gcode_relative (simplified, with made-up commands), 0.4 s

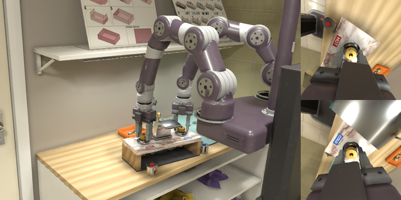R 385 -16 127, -1 0 -100, 78 63 -1, 45. L 420 184 126, -1 0 -100, 98 18 -1, 44. Base. Camera -564 1046 686, 71 -64 -29, -66 -75 4

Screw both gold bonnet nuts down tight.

T1 G91 G1 X0.4 Y0.1 Z-0.3 A0.0 B-0.3 C46.4 S44.5
T2 G91 G1 X0.1 Y0.0 Z-0.7 A0.4 B-0.1 C46.3 S43.8
